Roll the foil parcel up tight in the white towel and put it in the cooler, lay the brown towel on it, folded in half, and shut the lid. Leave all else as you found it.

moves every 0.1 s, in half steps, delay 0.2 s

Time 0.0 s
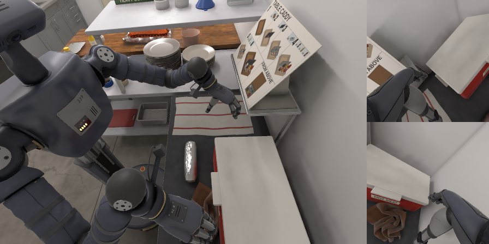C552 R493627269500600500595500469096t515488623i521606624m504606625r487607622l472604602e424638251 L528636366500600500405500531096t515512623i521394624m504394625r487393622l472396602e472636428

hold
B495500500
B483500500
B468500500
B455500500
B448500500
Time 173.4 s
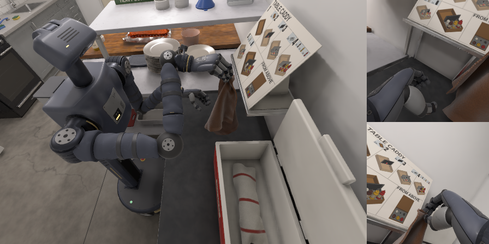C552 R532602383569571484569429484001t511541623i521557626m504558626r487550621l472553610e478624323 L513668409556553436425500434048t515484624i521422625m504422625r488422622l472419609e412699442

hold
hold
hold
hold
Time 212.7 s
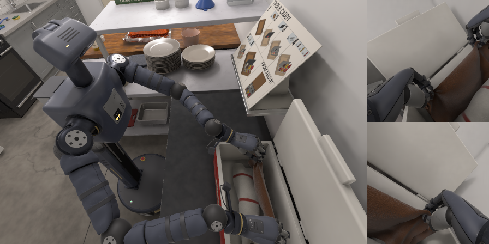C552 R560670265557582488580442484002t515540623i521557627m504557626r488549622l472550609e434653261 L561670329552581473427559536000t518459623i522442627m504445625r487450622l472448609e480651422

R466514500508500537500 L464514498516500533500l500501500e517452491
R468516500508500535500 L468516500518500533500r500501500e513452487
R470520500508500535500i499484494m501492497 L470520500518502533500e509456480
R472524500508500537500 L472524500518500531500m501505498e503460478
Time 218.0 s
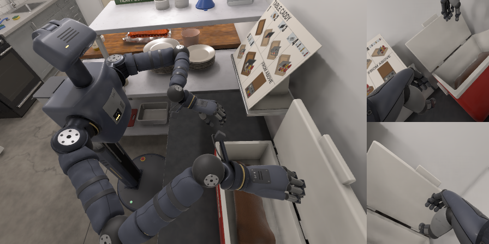C552 R555618288554584496584446491044t515517624i521576625m504577625r488577622l473580609e446632261 L523651366544589486415546527030t515475624i521431625m504431625r487431622l472429609e485621461

R542434536497494480500r500502500l500502500 L492520534500494496500e489514523
R549446527497496484500 L497510516e493506512
R557462515499498490500 L500502504500498500500e500496504
R562480505 L500502500e502496498
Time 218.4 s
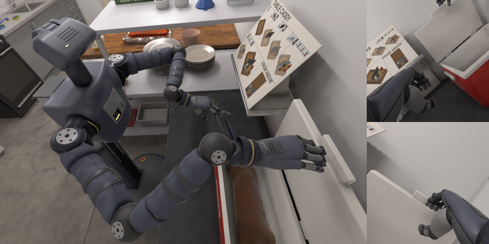C552 R564602298567574498574433496050t515514624i521579625m504580625r488580622l473583609e455627268 L520658379549586489416550520030t515475624i521431625m504431625r487431622l472429609e481626470

R558496499 Le500504496
R546506497500500500500
R528524498500500502500
R512532499500500502500
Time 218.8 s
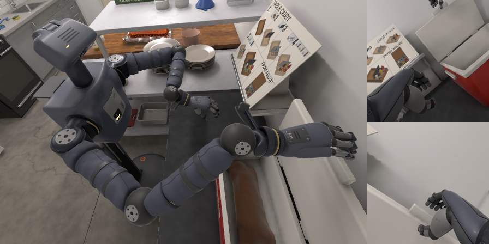C552 R577596300570571498571430498051t515514624i521580625m504580625r488581621l473583609e463622277 L520658379549586489416550519030t515475624i521431625m504431625r487431622l472429609e481625471

R504528498500500502500
R502520498500500502500
R500510500
hold
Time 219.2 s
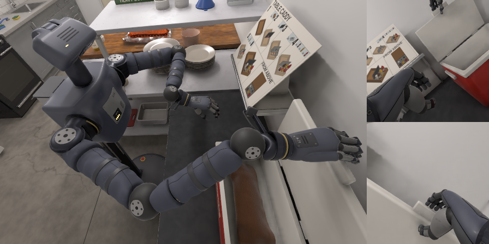C552 R581602300569572498572431498051t515514624i521580625m504580625r488581621l473583609e464623279 L520658379549586489416550519030t515475624i521431625m504431625r487431622l472429609e481626471

hold
hold
hold
hold
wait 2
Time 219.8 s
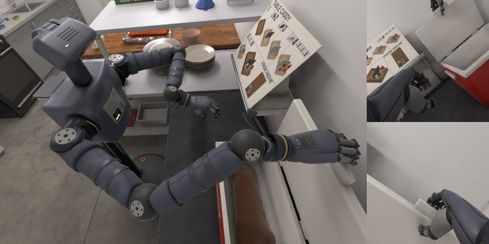C552 R581603300569573498573431498051t515514624i521580625m504580625r488581621l473583609e464624279 L520658379549586489416550519030t515475624i521431625m504431625r487431622l472429609e481626471

R488502499
R472504500
R452508501500500498500
R436514502500500496500
R426522504500500494500l500499500
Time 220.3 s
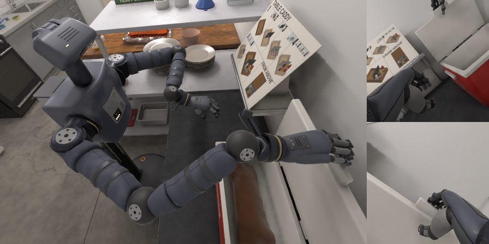C552 R577604300569572498572431498052t515514624i521580625m504580625r487581622l473583609e462625277 L520658380549586489416550519030t515475624i521431625m504431625r487431622l472429609e481626471

R424528504500500494500t500502500r500496500l500499500
R426534504500500494500t500501500i499498500m500499500r500499500l500497500
R428536504500498492500i500499500m501500500r500499500l500499500e438532456
R428536504501498490500t500505500i500497500m500498500l500499500
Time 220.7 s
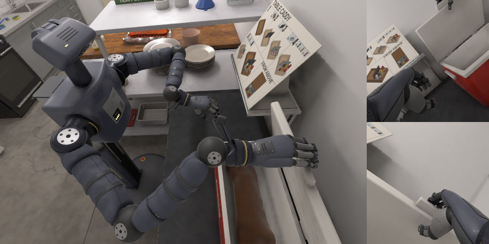C552 R561608301573569498569427498051t515514624i521580625m504580625r488579622l473583609e452634267 L520658379549586489416550519030t515475624i521431625m504431625r487431622l472429609e481626471

R426538504499500486500t500510499i500496500m500497500r500495500l500499500
R428542504499500482500t501514498i500494499m500496499
R432548504499500480500t500508499i500497500m500499500
R436552504499500480500t500495500i500502500r500502500l499499500
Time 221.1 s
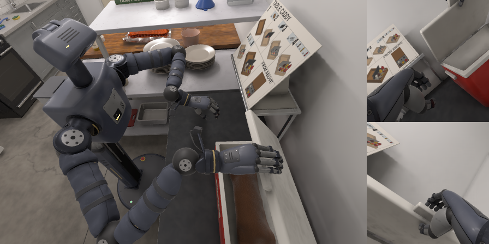C552 R545616301579561498561421498043t515519624i521577625m504578625r488577622l473582609e438642258 L520658379549586489416550519030t515475624i521431625m504431625r487431622l472429609e481626471

R440556505499500478500t499491502i500503501m500500501l499498500
R442560505499500478500t500491501
R446562503499500478500m500499500r500501500l500499500e421564516
R452566503499500478500t500501500i500499500
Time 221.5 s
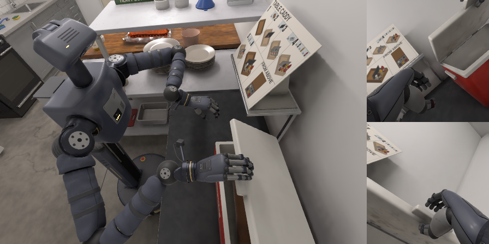C552 R532628301588548498548412498047t515515625i521577625m504577625r487577622l472580609e422654255 L520658379549586489416550519030t515475624i521431625m504431625r487431622l472429609e481626471

R458570504497500478500t500503500r500499500
R466574502497500478500t500504500
R474572501499500480500t500506500e432604606
R480564501499500486500t500506500
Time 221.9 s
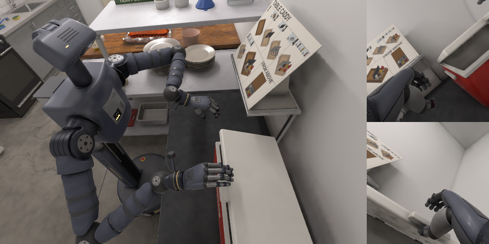C552 R522641302595533498533405499050t515512625i521576626m504576625r487577622l472579609e404670261 L520658379549586489416550519030t515475624i521431625m504431625r487431622l472429609e481626471

R486554501499500490500t500507499e463580630
R490546499t500506499e476552601
R494540500500502498500t500506499e485510525
R498528500500502496500e490486471
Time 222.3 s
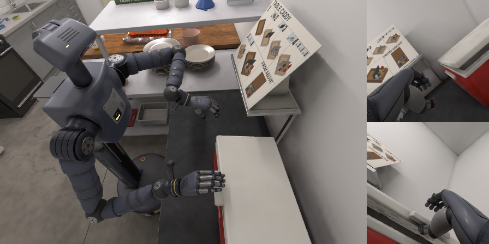C552 R518654302597523498523403499046t515516625i521576626m504576625r488577622l472579609e392691286 L520658379549586489416550519030t515475624i521431625m504431625r487431622l472429609e481626471

R498526500e494482466
R498520500e495488476
R498516500e497492482
R498514502498498500500t500499500e497494490
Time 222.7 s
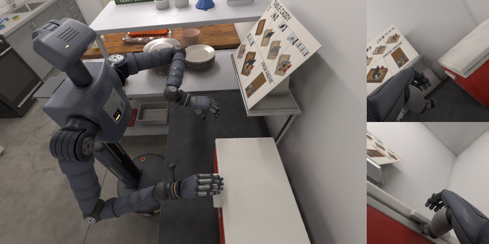C552 R518661302598521497521402499043t515518624i521576626m504576625r488577622l472579609e389690286 L520658379549586489416550519030t515475624i521431625m504431625r487431622l472429609e481626471

R500510500t500497500e498496494
Re500498498
hold
hold
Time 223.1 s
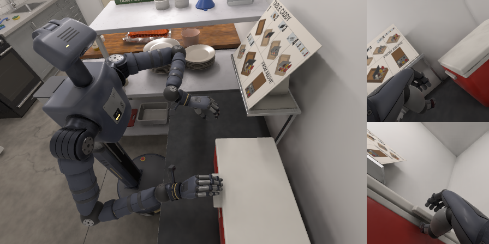C552 R517664302598521498521402500043t515519624i521576626m504576625r488577622l472579609e389689284 L520658379549586489416550519030t515475624i521431625m504431625r487431622l472429609e481626471

hold
hold
R488500501
R474500503
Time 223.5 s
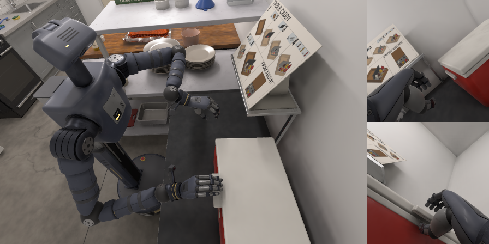C552 R517664302598521498521402500044t515517624i521576626m504576625r488577622l472579609e389689284 L520658379549586489416550519030t515475624i521431625m504431625r487431622l472429609e481626471

R458498502502502504500
R446494503502502506500
R452490505500500508500
R464488502499500510500
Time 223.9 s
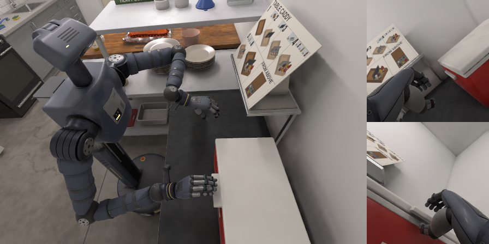C552 R511663302597523497523403498044t515517624i521576626m504576625r488577622l472579609e383688284 L520658379549586489416550519030t515475624i521431625m504431625r487431622l472429609e481626471

R470488500501500510500e468510538
R472488502501500510500e471482478
R476488503499500510500e478460435
R484494499500500508500e487464441
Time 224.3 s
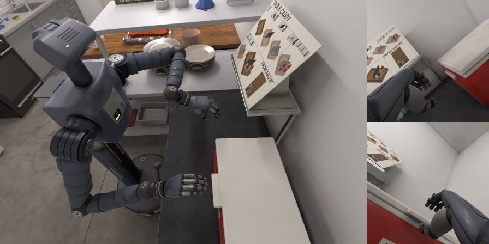C552 R502661303595530497530405498044t515517624i521576626m504576625r488577622l472579609e374690292 L520658380549586489416550519030t515475624i521431625m504431625r487431622l472429609e481626471

R492500500e495482474
R500500502500500502500e498496494
hold
hold
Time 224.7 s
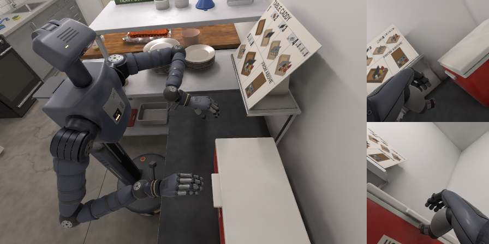C552 R499660302594534497534406499044t515517624i521576626m504576625r488577622l472579609e371684282 L520658379549586489416550519030t515475624i521431625m504431625r487431622l472429609e481626471

hold
hold
hold
hold
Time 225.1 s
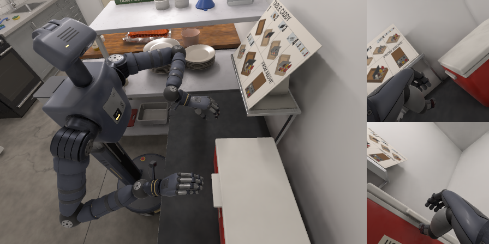C552 R499660303594535497535406499044t515517624i521576626m504576625r488577622l472579609e371684282 L520658379549586489416550519030t515475624i521431625m504431625r487431622l472429609e481626471

hold
hold
hold
hold
hold
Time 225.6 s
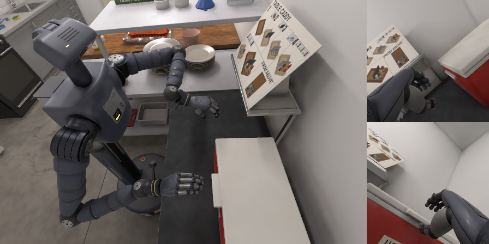C552 R499660303594535497535406499044t515517624i521576626m504576625r488577622l472579609e371684282 L520658379549586489416550519030t515475624i521431625m504431625r487431622l472429609e481626471

hold
hold
hold
hold
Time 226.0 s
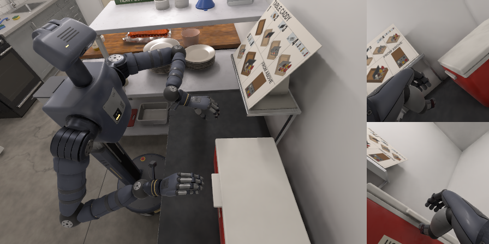C552 R499660303594535497535406499044t515517624i521576626m504576625r488577622l472579609e371684282 L520658379549586489416550519030t515475624i521431625m504431625r487431622l472429609e481626471

hold
hold
hold
hold
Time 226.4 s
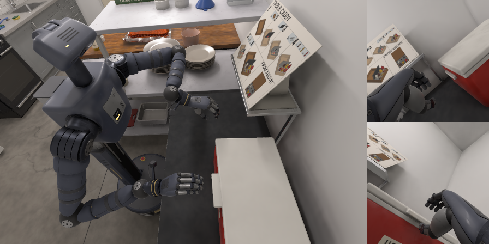C552 R499660303594535497535406499044t515517624i521576626m504576625r488577622l472579609e371684282 L520658379549586489416550519030t515475624i521431625m504431625r487431622l472429609e481626471

done
